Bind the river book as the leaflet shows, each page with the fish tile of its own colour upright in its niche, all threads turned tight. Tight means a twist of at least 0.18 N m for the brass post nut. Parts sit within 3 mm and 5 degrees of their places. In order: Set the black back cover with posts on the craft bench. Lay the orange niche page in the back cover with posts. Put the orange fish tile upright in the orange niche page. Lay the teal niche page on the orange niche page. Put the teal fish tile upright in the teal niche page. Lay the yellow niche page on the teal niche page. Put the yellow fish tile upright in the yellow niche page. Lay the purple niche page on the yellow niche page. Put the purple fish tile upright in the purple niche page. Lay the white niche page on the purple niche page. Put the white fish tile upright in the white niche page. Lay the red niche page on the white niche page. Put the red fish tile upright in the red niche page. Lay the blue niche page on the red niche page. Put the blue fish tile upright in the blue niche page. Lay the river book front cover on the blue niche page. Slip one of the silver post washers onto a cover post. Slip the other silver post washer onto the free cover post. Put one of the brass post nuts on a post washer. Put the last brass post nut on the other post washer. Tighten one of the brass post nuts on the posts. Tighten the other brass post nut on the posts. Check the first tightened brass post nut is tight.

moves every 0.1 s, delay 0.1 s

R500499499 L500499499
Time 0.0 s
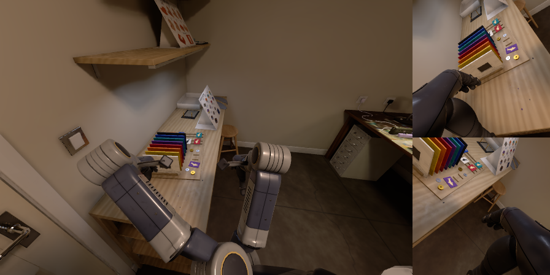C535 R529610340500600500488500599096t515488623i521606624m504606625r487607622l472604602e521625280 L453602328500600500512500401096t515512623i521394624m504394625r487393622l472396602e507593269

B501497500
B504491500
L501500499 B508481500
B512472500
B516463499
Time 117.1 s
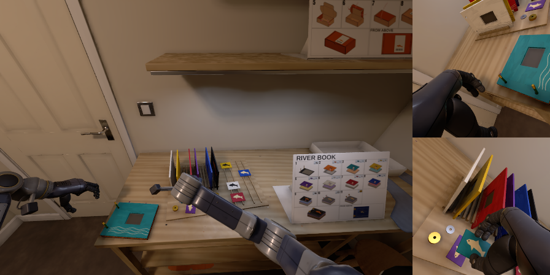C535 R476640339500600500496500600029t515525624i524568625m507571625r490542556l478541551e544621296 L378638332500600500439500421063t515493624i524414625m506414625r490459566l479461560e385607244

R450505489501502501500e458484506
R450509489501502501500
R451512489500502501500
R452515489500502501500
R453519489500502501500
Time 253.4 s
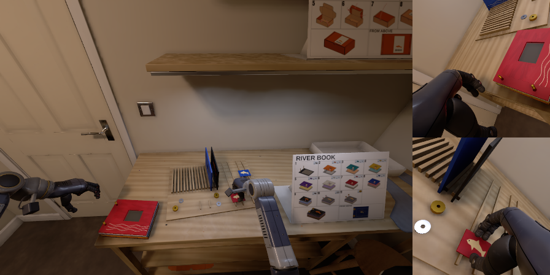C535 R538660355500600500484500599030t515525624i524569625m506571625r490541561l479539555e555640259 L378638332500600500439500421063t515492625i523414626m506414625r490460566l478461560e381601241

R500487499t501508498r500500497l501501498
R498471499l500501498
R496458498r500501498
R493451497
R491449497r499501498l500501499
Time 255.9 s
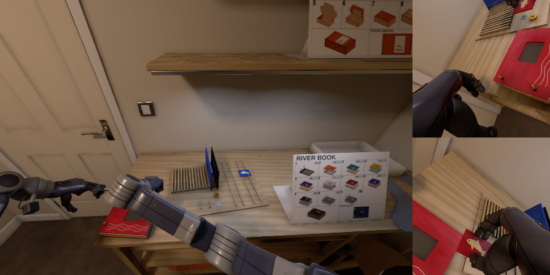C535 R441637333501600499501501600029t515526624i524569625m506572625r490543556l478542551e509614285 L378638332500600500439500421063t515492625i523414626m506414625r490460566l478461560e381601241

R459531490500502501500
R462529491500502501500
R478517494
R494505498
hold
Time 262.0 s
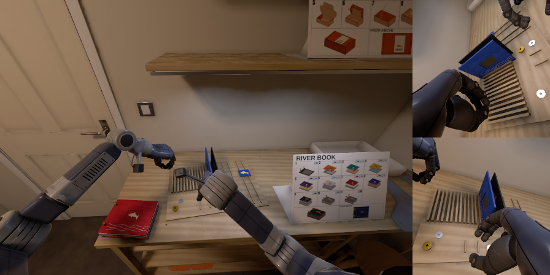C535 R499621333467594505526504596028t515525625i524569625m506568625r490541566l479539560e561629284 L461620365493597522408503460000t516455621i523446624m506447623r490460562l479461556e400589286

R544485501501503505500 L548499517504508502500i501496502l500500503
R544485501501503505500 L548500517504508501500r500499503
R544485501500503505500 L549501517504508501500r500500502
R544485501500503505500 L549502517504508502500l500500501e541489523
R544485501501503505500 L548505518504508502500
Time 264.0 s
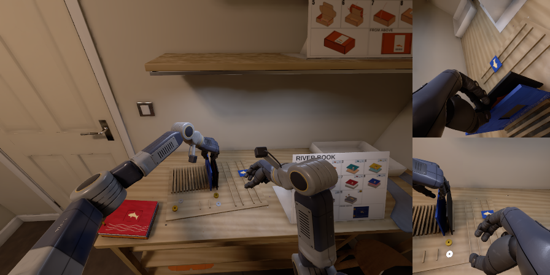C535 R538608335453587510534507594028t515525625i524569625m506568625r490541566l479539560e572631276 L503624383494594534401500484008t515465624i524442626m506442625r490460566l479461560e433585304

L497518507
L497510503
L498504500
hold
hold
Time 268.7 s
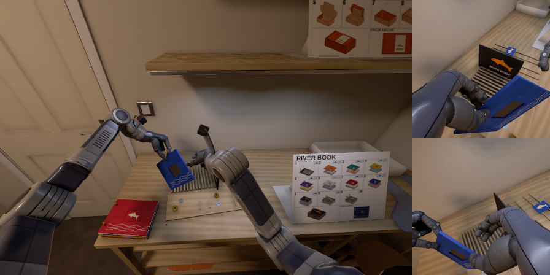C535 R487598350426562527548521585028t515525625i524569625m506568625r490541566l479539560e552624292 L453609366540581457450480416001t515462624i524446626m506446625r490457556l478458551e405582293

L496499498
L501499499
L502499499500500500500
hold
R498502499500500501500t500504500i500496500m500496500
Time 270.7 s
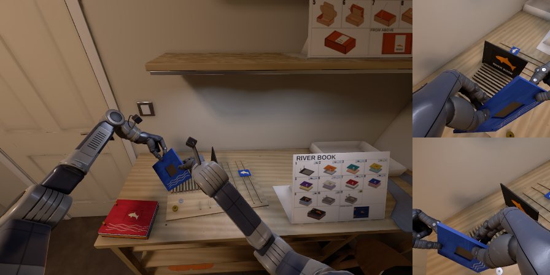C535 R476607352423555532550522583003t515536625i524555626m506555626r490540566l479539560e549629286 L452609366542580457452479415001t515462624i524446626m506445625r490457556l478458551e404582293

Rt502520492i498491496m499493495r500500497l501500497
Rt503528487i497488494m499490493
Rt503526489r500500497
Ri497487494m499488494r500500497l501500497
hold
Rr500500497
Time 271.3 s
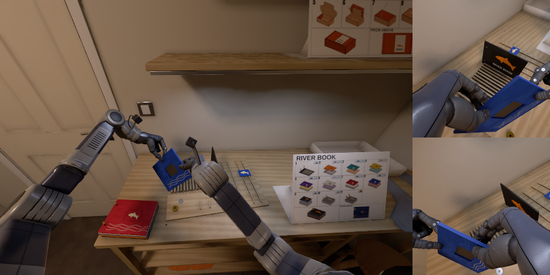C535 R476607352423555532551522583000t515539624i523554625m507554625r490540562l479539556e549629286 L452609366542580457452479415001t515462624i524446626m506446625r490457556l478458551e404582293

Rr500500497l500500498
Lt502486495i498508497m500505498
Lt501495499i499503499m500502499
Rr500501498l500501499 Lt500501500i500499500m500499500
Lt500502500i500498500m500498500
Lt500503500i500497500m500497500
Ri497487495r499501499l500501499 Lt500504500i500496500m500496500
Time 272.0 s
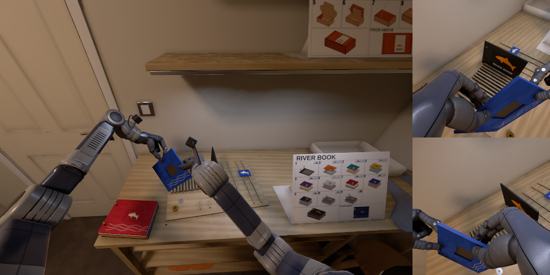C535 R476607352423555532551522583000t515539624i524554625m507554625r491541557l479540552e549629286 L452609366542580457452479415006t514464624i523444626m506443625r490457556l478458551e404582293

Lt500505500i500493500m500495500r500502504l500502504
Lt500503500i500494499m500496500l500501503
Rm499489494r500501499l500501499 Lr500502507l501502506
Li500499500r500500504l501501503
R500499498500500501500 L498499498t501504500i500497500m500496500r500500504l500500502
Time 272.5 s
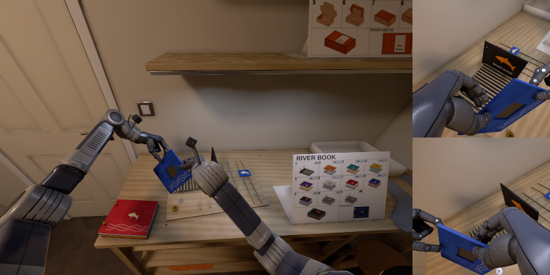C535 R476607352423556532550522583000t515539624i523554626m507554625r490542556l478542551e549629286 L452609366542580457452479415016t514469624i523437625m506438625r490459562l479461556e404582293

R496500493495502505500 L484492498502500502500t501512500i500489500m500488500r500500502l500500502e494491498
R490501487490503510500 L468487497505501504500t500520500i500481500m500480500r500500502e487486494
R486500485488504513500 L458493490507503505500t500520500i500480500m500480500r500500502
R485500485488504513500 L454503482507503506500l500500502
R485499485488504512500 L453507478508503506500r500501501
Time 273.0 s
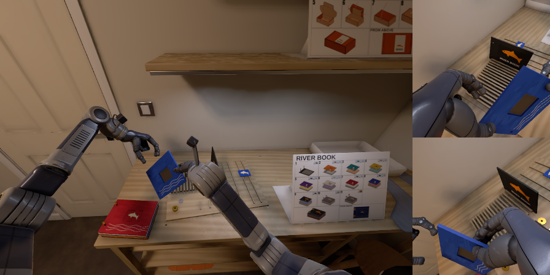C535 R470607346416546528549544575000t515539624i523554626m507554625r490542556l478542551e545629285 L434607363534586463451483415059t515490625i523416626m506416625r490459565l478461558e396580286

R485499485487504512500 L454508477508504506500r500501501l501500501
R486499486487504513500 L454507478508504506500e479505472
R486500486487504513500 L454507479508503506500e481504473
R486501486487504513500 L454507478508503507500e484506473
R486501486488504513500 L454507478508504507500e486504475
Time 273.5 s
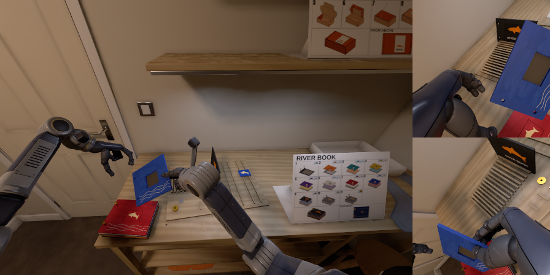C535 R461607339409532525541572556000t515539624i523554626m507554625r490542556l478542551e540629284 L407612351521595476447491416063t515492624i523414625m506414625r490460566l479461559e384585270

R486502486488505512500 L454506478508504506500e488504475
R486505485488504512500 L454506478508503506500e489503475
R486508486488504513500 L454506478508503507500
R486512486487504513500 L454507478508503507500
R487518486487504513500 L454508478508503507500
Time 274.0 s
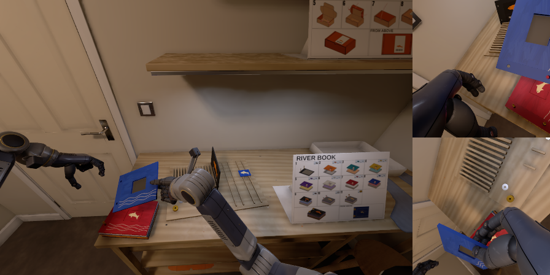C535 R453610332405517527526591533001t515538624i523554626m507554625r490542556l478542551e538632278 L381617340508599490442497419063t515492624i523414625m506414625r490460566l479461559e379588255

R488526486488504513500 L458512479508503506500
R489536488489504512500 L479524482506503505500e500514480
R490545489489504512500 L502537486504502504500e505524479
R491550489489504512500 L521541492e509529482
R493548490490503510500 L530538496501501501500
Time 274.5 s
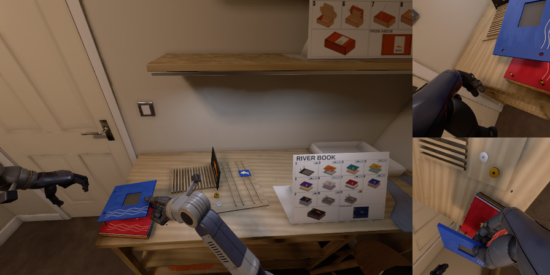C535 R446631326405502533505599510001t515538624i523554626m507554625r490542556l478542551e545639262 L373632332500600500439500421063t515492624i523414625m506414625r490460566l479461559e380598244

R496529494494502506500 L521522498
R499509498 L508506499
R501500499
Rt504526488m498490495r500501500
hold
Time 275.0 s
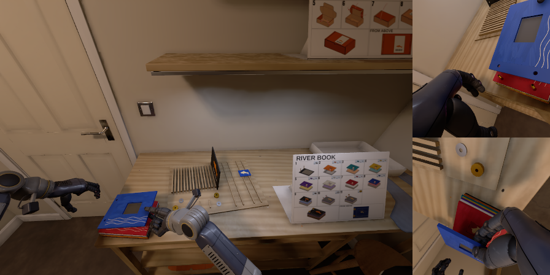C535 R445639324406499534501600505001t515538624i523553626m507554625r490542556l478542551e547640258 L378638332500600500438500421063t515492624i523414625m506414625r490460566l479461559e382603242

hold
L502499499
R501498499
hold
hold
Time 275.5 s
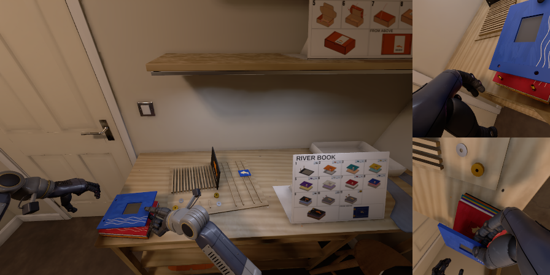C535 R445639324406499534501600505001t515538624i523554626m505554625r490543556l478542551e547640258 L378638332500600500438500421063t515492624i523414625m506414625r490460566l479461559e382603242

hold
R495502500500501501500
R489505501500502501500
R490508500500502501500
R494508500
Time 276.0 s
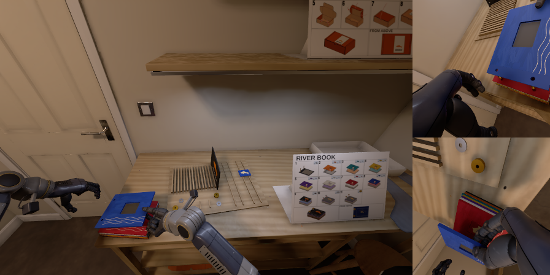C535 R441641325407498536500600505001t515538624i523554626m505554625r490543556l478542551e545639259 L378638332500600500438500421063t515492624i523414625m506414625r490460566l479461559e382603242

R498505499
hold
hold
Rt503526489m500491496
hold
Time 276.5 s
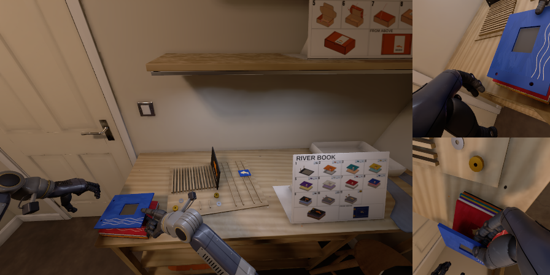C535 R440642325407498536500600505001t515538624i523554626m505554625r490543556l478542551e545639259 L378638332500600500438500421063t515492624i523414625m506414625r490460566l479461559e382603242

R501500500
R501501500500501500500
R501503500
R501504499
R501505499
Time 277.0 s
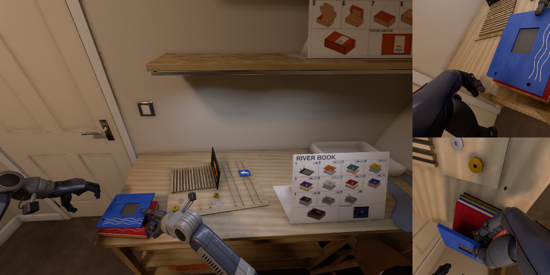C535 R440644325407499537500600505001t514538624i523554626m505554625r490543556l478542551e545640259 L378638332500600500438500421063t515492624i523414625m506414625r490460566l479461559e382603242

R501505499
R501503499
R501501499
hold
hold
R501496499
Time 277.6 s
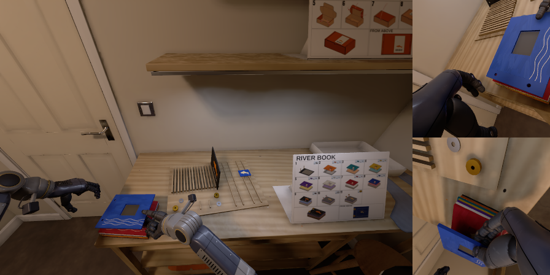C535 R440646325407498537500600505001t515538624i523554626m505554625r490543556l478542551e546640259 L378638332500600500438500421063t515492624i523414625m506414625r490460566l479461559e382603242

R501492499
R501490499
R501490499
R501493500
hold
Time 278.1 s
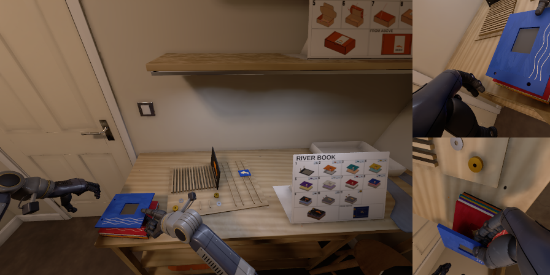C535 R440642325407499537500600505001t514538624i523554626m505554625r490543556l478542551e545639260 L378638332500600500438500421063t515492624i523414625m506414625r490460566l479461559e382603242

R501499499
hold
hold
hold
R501500499500499500500
R502502499500498500500
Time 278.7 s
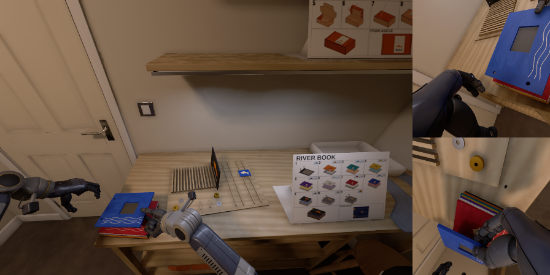C535 R440642325407499537501600504001t514538624i523554626m505554625r490543556l478542551e545639260 L378638332500600500438500421063t515492624i523414625m506414625r490460566l479461559e382603242

R502502499
R502503499
R501504499t504527488
R501505499
R501505499
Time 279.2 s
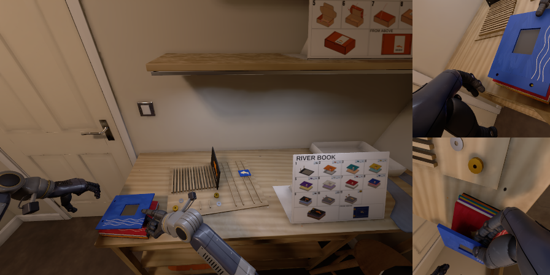C535 R440644325407499536501600504001t514538624i523554626m505554625r490543556l478542551e545640259 L378638332500600500438500421063t515492624i523414625m506414625r490460566l479461559e382603242

R501505499
R501503499
hold
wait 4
R500500499
hold
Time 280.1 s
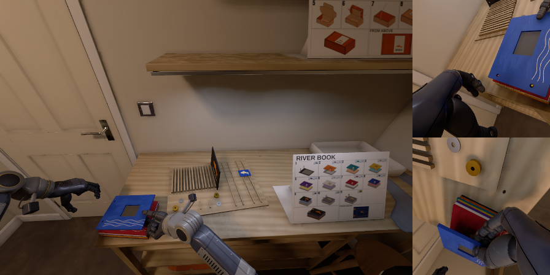C535 R440646325407499536500600504001t515538624i523554626m505554625r490543556l478542551e546640259 L378638332500600500438500421063t515492624i523414625m506414625r490460566l479461559e382603242

hold
hold
R500495499
R500492499
R500491499
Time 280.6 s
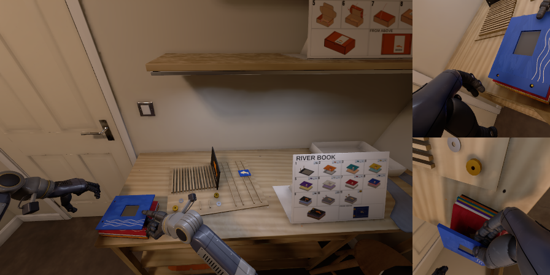C535 R440645325407499536500600504001t514538624i523554626m505554625r490543556l478542551e545640259 L378638332500600500438500421063t515492624i523414625m506414625r490460566l479461559e382603242

R501491499
hold
R501497500
hold
hold
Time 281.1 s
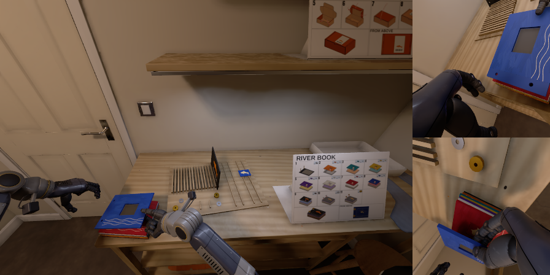C535 R440642325407499536501600504001t514538624i523554626m505554625r490543556l478542551e545639260 L378638332500600500438500421063t515492624i523414625m506414625r490460566l479461559e382603242

hold
hold
hold
R501500499
R501502499
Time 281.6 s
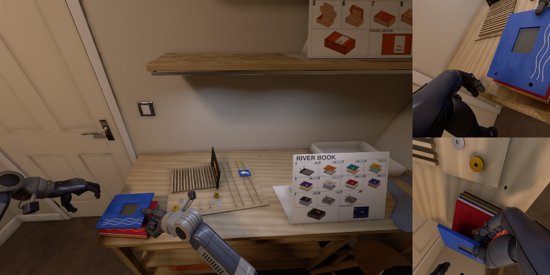C535 R440643325407499536501600504001t514538624i523554626m505554625r490543556l478542551e545639260 L378638332500600500438500421063t515492624i523414625m506414625r490460566l479461559e382603242

R501505499
R501506499
R501505499
R501503499
hold
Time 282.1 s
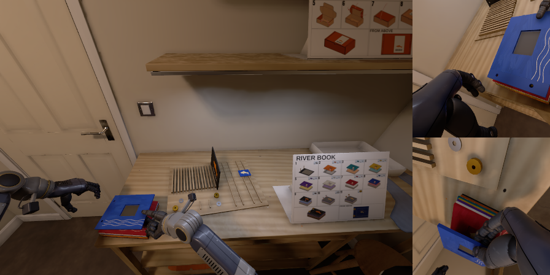C535 R440646325407499536500600505001t515538624i523554626m505554625r490543556l478542551e545640259 L378638332500600500438500421063t515492624i523414625m506414625r490460566l479461559e382603242

hold
hold
R501496499
R501492499
R501490499
R501490499
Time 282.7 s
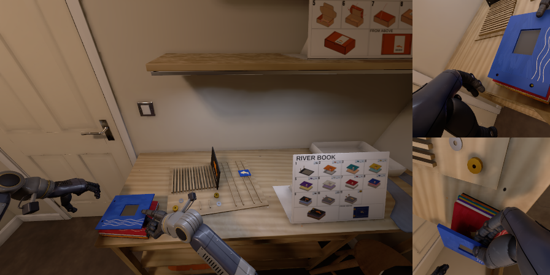C535 R440643325407499536501600504001t514538624i523554626m505554625r490543556l478542551e545640259 L378638332500600500438500421063t515492624i523414625m506414625r490460566l479461559e382603242

hold
hold
hold
R501502499
R501505499
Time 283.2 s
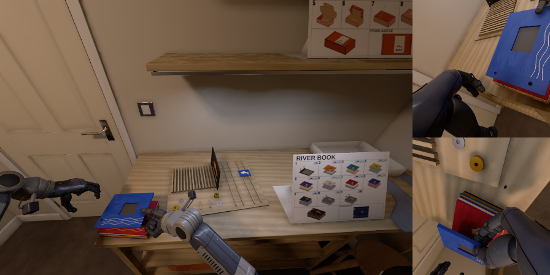C535 R440642325407499536501600504001t514538624i523554626m505554625r490543556l478542551e545639259 L378638332500600500438500421063t515492624i523414625m506414625r490460566l479461559e382603242

R501506499i497486494m500491496
R502506500
R502506500
R501505499
R501503498
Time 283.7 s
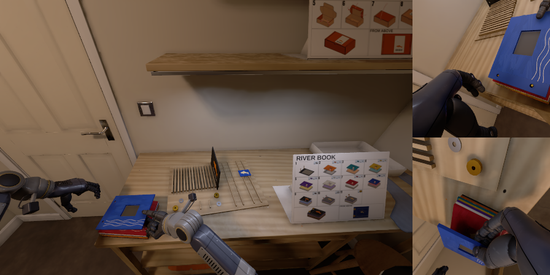C535 R440646325407499536500600504001t514538624i523554626m505554625r490543556l478542551e546640258 L378638332500600500438500421063t515492624i523414625m506414625r490460566l479461559e382603242

hold
hold
hold
R500496499
R500492499
R501490499
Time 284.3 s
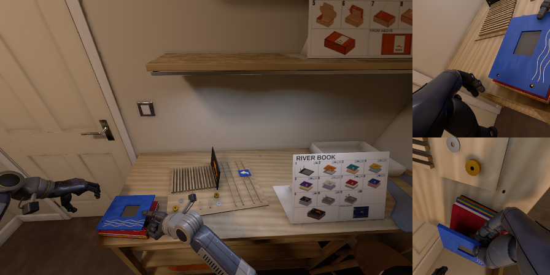C535 R440645325407499536500600504001t514538624i523554626m505554625r490543556l478542551e545640259 L378638332500600500438500421063t515492624i523414625m506414625r490460566l479461559e382603242

R501491499
R501494500
hold
R502498499
hold
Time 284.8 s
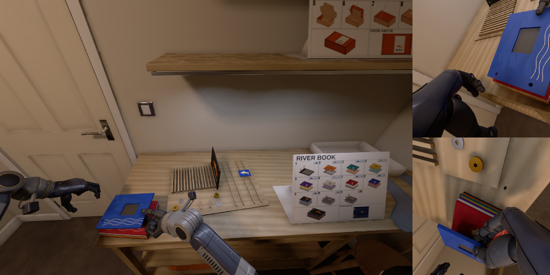C535 R440643325407499536501600504001t514538624i523554626m505554625r490543556l478542551e545639259 L378638332500600500438500421063t515492624i523414625m506414625r490460566l479461559e382603242

hold
R501500500500500501500
R500500500500499502500
R501501500
R501504499
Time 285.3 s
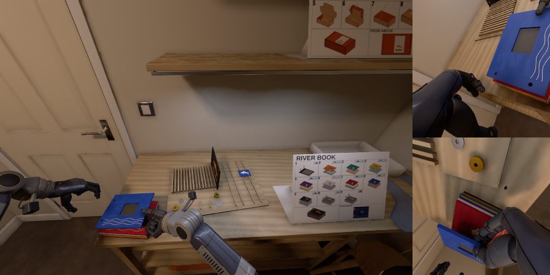C535 R440643325406498535499600504001t514538624i523554626m505554625r490543556l478542551e545640259 L378638332500600500438500421063t515492624i523414625m506414625r490460566l479461559e382603242

R501506499
R501505498
R501503499
hold
hold
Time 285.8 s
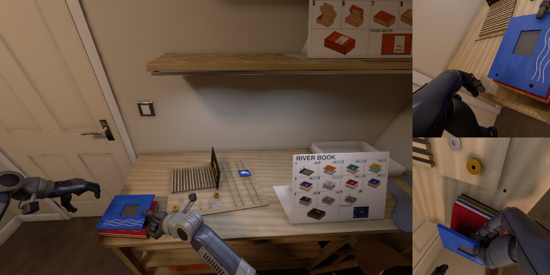C535 R440646325406498535499600504001t514538624i523554626m505554625r490543556l478542551e546640258 L378638332500600500438500421063t515492624i523414625m506414625r490460566l479461559e382603242

hold
R501495499
R501492499
R501491499
R501491499
R501494499
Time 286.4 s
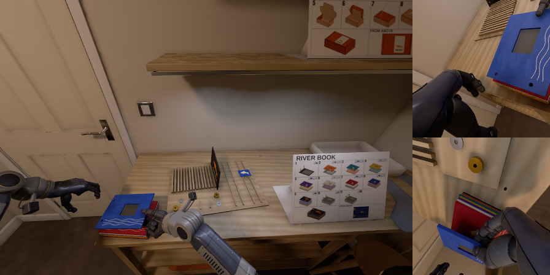C535 R440643325406498535499600504001t514538624i523554626m505554625r490543556l478542551e545640259 L378638332500600500438500421063t515492624i523414625m506414625r490460566l479461559e382603242

hold
hold
R501502499
R502506499
R502507499
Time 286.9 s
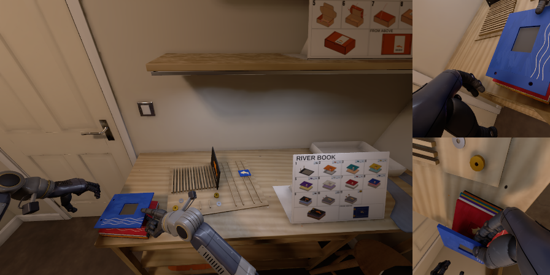C535 R440643325406498535499600504001t514538624i523554626m505554625r490543556l478542551e545640259 L378638332500600500438500421063t515492624i523414625m506414625r490460566l479461559e382603242

R501506499
R501506499
R501505499
R501503499
hold
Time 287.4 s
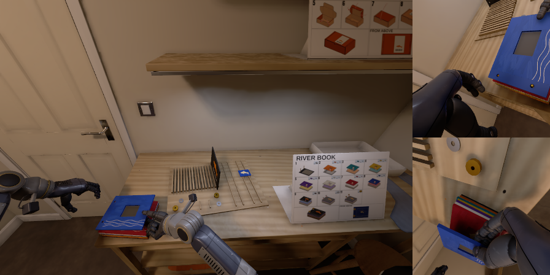C535 R440646325406498535499600504001t514538624i523554626m505554625r490543556l478542551e546640258 L378638332500600500438500421063t515492624i523414625m506414625r490460566l479461559e382603242

hold
hold
R501495499
R501492499
R501491500
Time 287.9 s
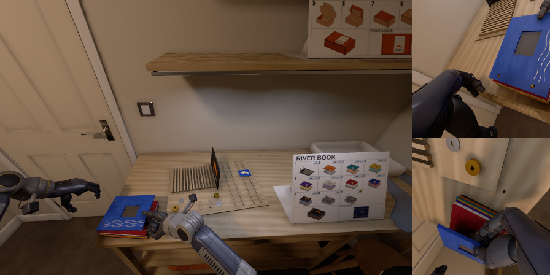C535 R440645325406498535499600504001t514538624i523554626m505554625r490543556l478542551e546640258 L378638332500600500438500421063t515492624i523414625m506414625r490460566l479461559e382603242

R501491500
R501493499
hold
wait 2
R502498499
R502497499500500502500
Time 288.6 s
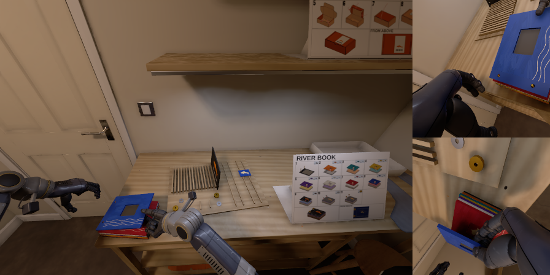C535 R440643325406498535499600504001t514538624i523554626m505554625r490543556l478542551e545640259 L378638332500600500438500421063t515492624i523414625m506414625r490460566l479461559e383603242

R502497499500500503500
R502498500501500503500
R502500500
R502503499t504527487i498487494m500491496
R501506499
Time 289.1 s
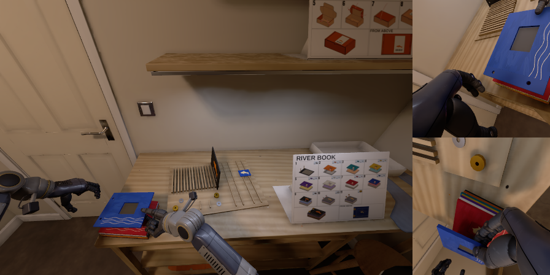C535 R440643325406495535496600505001t514538624i523553626m505554625r490543556l478542551e546640258 L378638332500600500438500421063t515492624i523414625m506414625r490460566l479461559e382603242

R501506499
hold
R501500499
hold
hold
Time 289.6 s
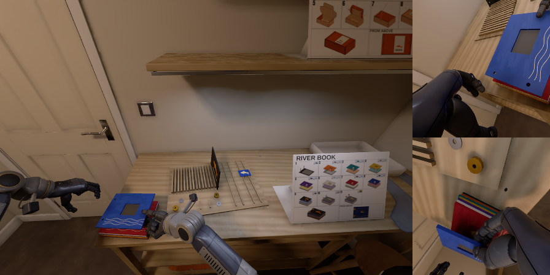C535 R440645325406495535496600505001t514538624i523553625m506555626r490543556l478542551e546640258 L378638332500600500438500421063t515492624i523414625m506414625r490460566l479461559e382603242

R501496499
R501492499e501499505
R501490499
R501491500
R501494499
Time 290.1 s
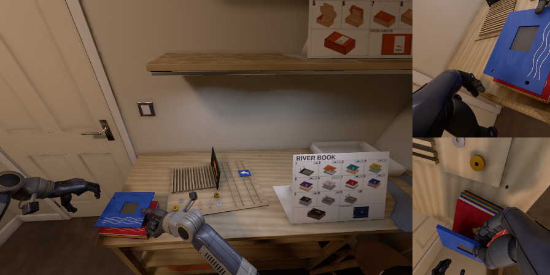C535 R440642325406495535496600505001t514538624i523553625m506555626r490543556l478542551e546640259 L378638332500600500438500421063t515492624i523414625m506414625r490460566l479461559e382603242

hold
hold
hold
R501503499500499500500
R502507498499498500500
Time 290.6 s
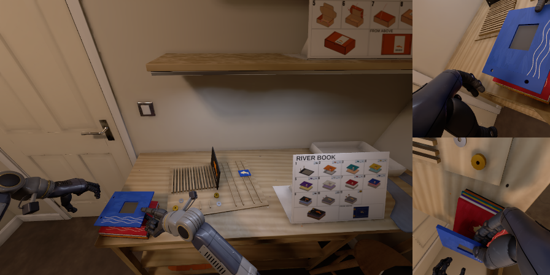C535 R440642325406495534497600505001t514538624i523553625m506555626r490543556l478542551e546640259 L378638332500600500438500421063t515492624i523414625m506414625r490460566l479461559e382603242

R502506499
R502504499500499500500
R501504499
R501506499
R501507499
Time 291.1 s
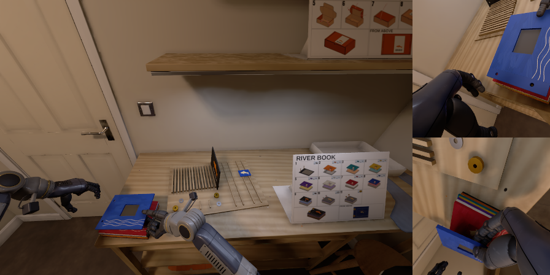C535 R440645325406496533497600504001t514538624i523553625m506555626r490543556l478542551e547640259 L378638332500600500438500421063t515492624i523414625m506414625r490460566l479461559e382603242

R501506499
hold
R501500499
Rt505527488m500490495
hold
hold
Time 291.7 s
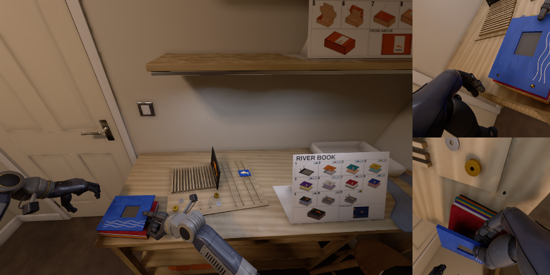C535 R440647325406496533497600504001t515538624i523553625m507555625r490543556l478542551e547640258 L378638332500600500438500421063t515492624i523414625m506414625r490460566l479461559e382603242

R501495499
R501492499
R501490499
R501491499
hold
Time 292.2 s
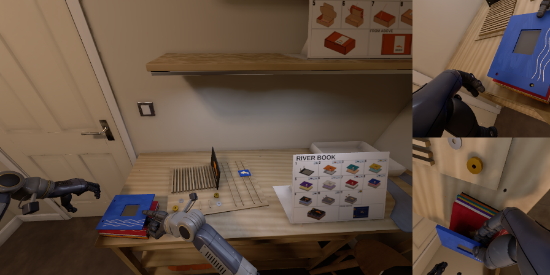C535 R440644324406496533497600504001t515538624i523553625m507555625r490543556l478542551e546640259 L378638332500600500438500421063t515492624i523414625m506414625r490460566l479461559e382603242

hold
R501499499
hold
hold
hold
R501500499
